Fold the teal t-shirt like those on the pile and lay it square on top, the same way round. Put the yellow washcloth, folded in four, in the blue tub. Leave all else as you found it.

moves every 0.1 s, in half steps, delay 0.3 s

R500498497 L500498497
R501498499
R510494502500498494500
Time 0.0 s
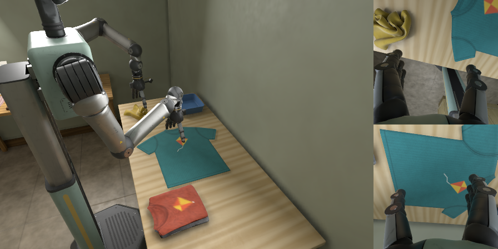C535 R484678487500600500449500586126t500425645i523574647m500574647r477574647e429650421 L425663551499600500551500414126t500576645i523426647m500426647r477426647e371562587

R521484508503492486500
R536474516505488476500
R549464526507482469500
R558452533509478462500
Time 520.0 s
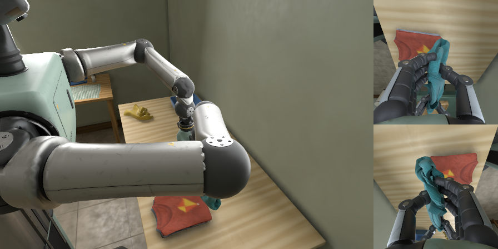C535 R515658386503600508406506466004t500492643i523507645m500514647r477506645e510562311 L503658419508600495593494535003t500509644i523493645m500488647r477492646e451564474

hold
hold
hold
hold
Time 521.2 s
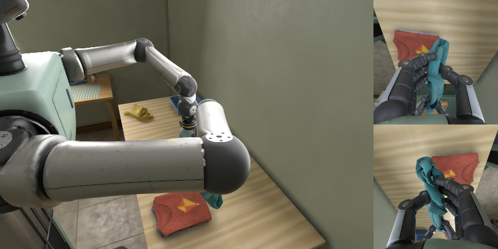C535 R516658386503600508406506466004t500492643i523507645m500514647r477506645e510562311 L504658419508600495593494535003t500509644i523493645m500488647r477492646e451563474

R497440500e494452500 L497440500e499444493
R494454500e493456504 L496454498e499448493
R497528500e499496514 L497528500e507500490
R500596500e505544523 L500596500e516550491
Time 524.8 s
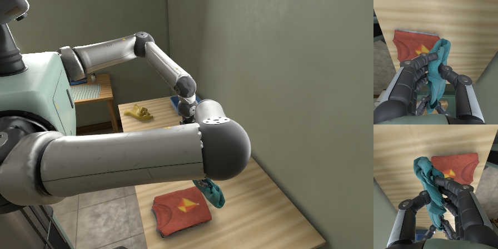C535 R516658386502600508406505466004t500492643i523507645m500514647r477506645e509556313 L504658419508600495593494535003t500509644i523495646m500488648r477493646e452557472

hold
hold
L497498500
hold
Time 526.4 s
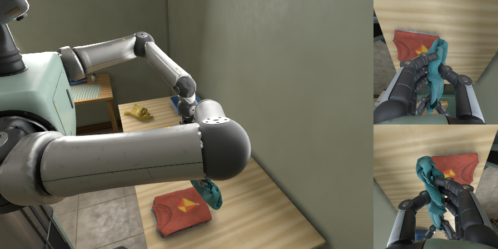C535 R516658386503600508406505466004t500492643i523507645m500514647r477506645e509556313 L504658419508600495593494535003t500509644i523495646m500488648r477493646e452557472

hold
hold
hold
hold
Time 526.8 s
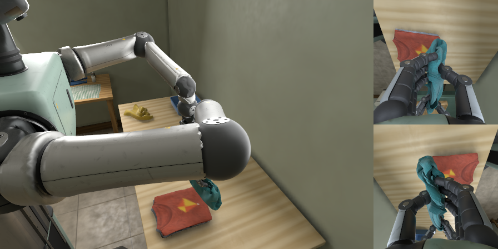C535 R516658386503600508406505466004t500492643i523507645m500514647r477506645e509556313 L504658419508600495593494535003t500509644i523495646m500488648r477493646e452557472

hold
hold
hold
hold
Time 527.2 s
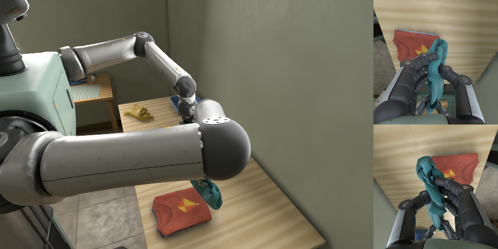C535 R516658386503600508406505466004t500492643i523507645m500514647r477506645e509556313 L504658419508600495593494535003t500509644i523495646m500488648r477493646e452557472

hold
hold
hold
hold
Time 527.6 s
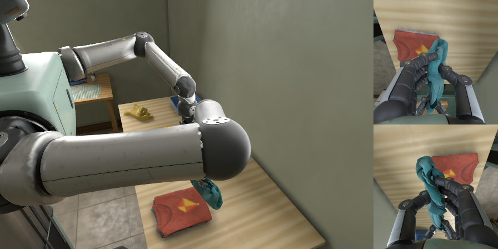C535 R516658386503600508406505466004t500492643i523507645m500514647r477506645e509556313 L504658419508600495593494535003t500509644i523495646m500488648r477493646e452557472

hold
hold
hold
R496508498500500497500 L496508498500500497500
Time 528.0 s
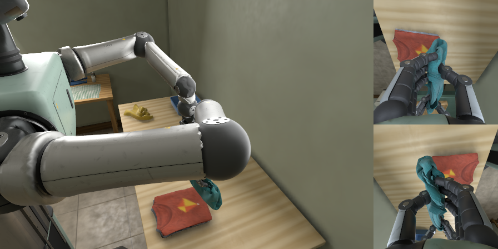C535 R516658386503600508406505466004t500492643i523507645m500514647r477506645e509556313 L504658419508600495593494535003t500509644i523495646m500488648r477493646e452557472

R494520500503500494500 L493518498502500496500
R490530498505500490500 L490530498503500492500
R486534494505502487500 L486534494505500487500
R479532492505502485500 L480530494506500486500
R473526492505500485500 L475526491506500486500
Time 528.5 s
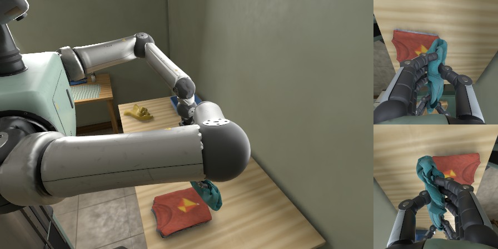C535 R516661387505599510406508466004t500492643i523507645m500514647r477506645e510558312 L504661419510599496593492535003t500509644i523495646m500488648r477493646e452559473

R465520489506500483500 L467522487505498485500
R460520486506502483500 L460518486505498485500
R457518483506502483500 L457516483506498483500
R457518483506502483500 L457516483506498483500
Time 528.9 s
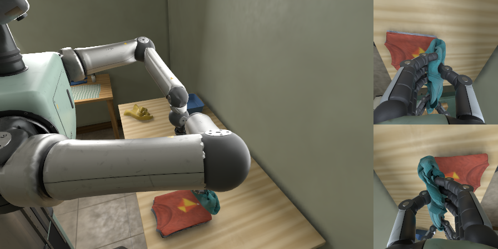C535 R511668385516598513408519467004t500492643i523507645m500514647r477506645e510562311 L500668418520598500592481534003t500509645i523495646m500488648r477493646e452563474

R460520483505502485500 L458518484505500485500
R462522486505500487500e501516516 L462522486503500486500e508516488
R464524487505500487500e499520520 L465524489505498487500e513520485
R464526487505500487500 L467526487505498487500
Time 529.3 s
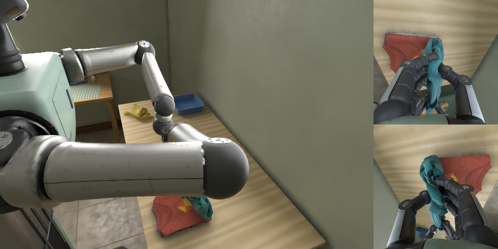C535 R503672382528594517410532470004t500492643i523507645m500514647r477506645e510567312 L491671415532595505588469535003t500509645i523495646m500488648r477493646e452567473

R465528489505502487500 L467528487505500487500
R468528489505502487500 L468530489505500487500
R468530489503500489500 L468532489505498487500
R469532487503500489500 L471532489506498489500
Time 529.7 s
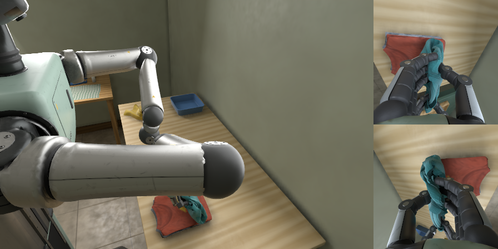C535 R496677379537591520414541471004t500492643i523507645m500514647r477506645e509572317 L484677412541591508585459534003t500509645i523495645m500488648r477493646e455573469

R472532488503502489500 L475532491505500490500t500493497
R475532491503502492500 L475534491503500492500
R476534492502500493500 L476534492502498493500
R476536492503500494500 L479534492503500494500e504532477
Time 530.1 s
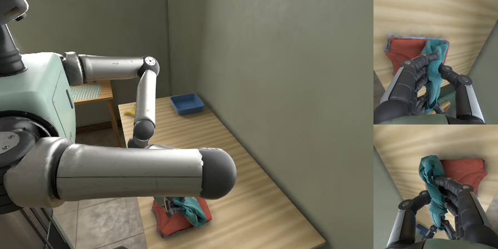C535 R490684377544587523417549473004t500492643i523507645m500514647r477506644e508582323 L479684410548587511581451533003t500509645i523495645m500488648r477493646e457582463

R479534492503500494500 L482534492503500494500
R483530494502500496500 L483530494502500496500
R487524495502502496500e491520514 L486524497500498497500
R490516498 L490516498500500497500e488520505
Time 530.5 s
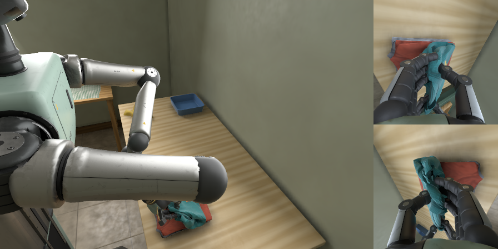C535 R485692375548584524420554474004t500492643i523507645m500514647r477506644e505590325 L475692408552584513578446532003t500509645i523495645m500488647r477494646e457590458

hold
L497500500
R497498500
hold
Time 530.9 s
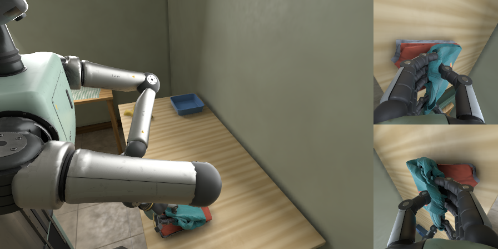C535 R483697375550583525421556475004t500492643i523507645m500514647r477506644e504594327 L472697408554583514577445532003t500509645i523495645m500488647r477494646e456595458

hold
hold
hold
hold
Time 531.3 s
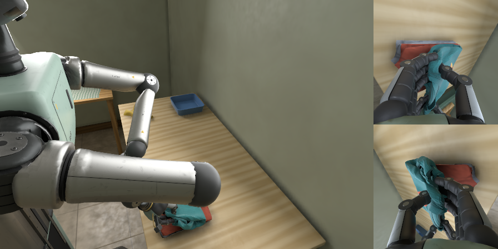C535 R483697375550583525421556475004t500492643i523507645m500514647r477506644e504594327 L473697408554583513577445532003t500509645i523495645m500488647r477494646e456595458

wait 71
R496504498500500497500 L496506498501498499500
R496512498 L496514498502498496500
R494516500502500496500 L494516497502500496500
R496516501 L496514498502500496500
R496516498500498497500 L494516500
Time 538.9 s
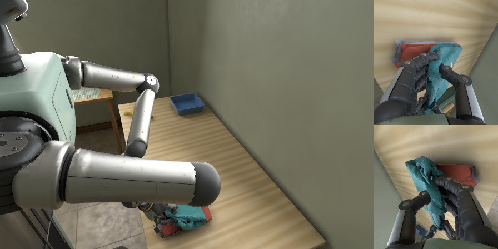C535 R483698375551582525421556475004t500492643i523507645m500514647r477506644e503595328 L472698408555583514576444532003t500509645i523495645m500488647r477494646e455597457

R497512500502498496500 L496516498500500497500
R497508500
hold
hold
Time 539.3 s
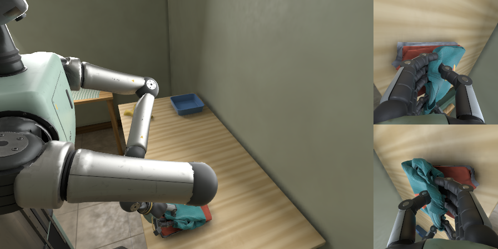C535 R483702375553581525423558475004t500492643i523507645m500514647r477506644e502596330 L472702408557581515575442532003t500509645i523495645m500488647r477494646e456598455

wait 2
R496498498t500511495m500489496r500497499 L496498498
R496498498499502501500t500506497i500499499m500492497r500501500 Lt500496498i500499500m500506498r500501500
R496498498t500495501i500506501m500499499r500507502 L496498498t500503500i500493501m500501499r500495501
R496496498t500494502i500506502 L496498498t500502500i500495501m500502499r500496501
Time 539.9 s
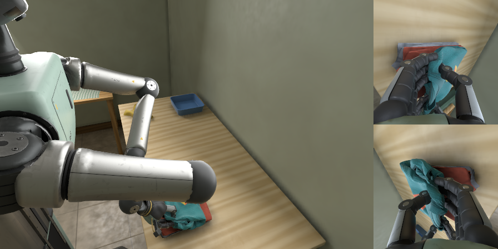C535 R483703375553580526423559475004t500492643i523507645m500514647r477506644e502596331 L472703408557581515575441532003t500509645i523495645m500488647r477494646e456598455

Rt500490502i500509501m500502499r500509501 L496496498501498501500t500505500i500493501m500498499r500493500
R496498498501500501500t500493502i500504501m500501500r500504501 L496496498t500503500i500497500m500500499r500497500
R494498500t500492501i500505500m500504500r500505500 L496498498t500506500i500495500m500496499r500496500
R496496501499500501500t500497500i500501500m500502500r500502500e502502487 L497498497499500501500t500502500i500498500m500499500r500499500
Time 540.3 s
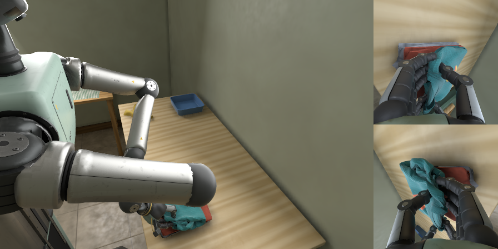C535 R482703375553581525422558476008t500488644i523512646m500514647r477512646e502598329 L471703407557581515575442532005t500512645i523491646m500488647r477490647e455600456

R497496500t500496500i500504500m500504500r500505500e503504486 L497498497t500504500i500495500m500496500r500496500
R497498497t500499500i500502500m500501500r500502500 L497496497t500501500i500498500m500498500r500498500
R496496498t500496500i500505500m500504500r500504500 L494496497t500504500i500495500m500495500r500495500
R494496500500500503500t500499500i500502500m500502500r500501500 Lt500501500i500498500m500498500r500498500
